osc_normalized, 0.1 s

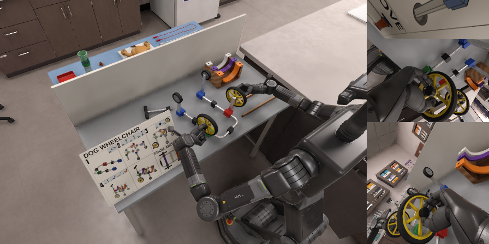R 541 -99 158, -24 97 -1, 97 24 -5, 20, tips 15 28 124, 24 65 125, 6 62 125, -9 40 60, -21 39 54. L 463 228 162, 24 -97 0, -6 -1 100, 36, tips 14 -21 124, 24 -72 125, 7 -72 126, -10 -40 66, -21 -39 59. Base. Camera -42 749 1179, 47 -36 -81, -57 -82 3

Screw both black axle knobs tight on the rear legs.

[-0.002, 0.002, -0.003, -0.069, 0.291, 0.000, 0.88, 0.002, 0.010, -0.004, 0.000, 0.000, 0.000, 0.000, 0.000, 0.000, 0.000, 0.000, 0.000, 0.000, 0.000, 0.000, 0.000, 0.000, 0.000, 0.000, 0.000, 0.000, 0.25, 0.000, 0.000, 0.000, 0.000, 0.000, 0.000, 0.000, 0.000, 0.000, 0.000, 0.000, 0.000, 0.000, 0.000, 0.000, 0.000, 0.000, 0.000]
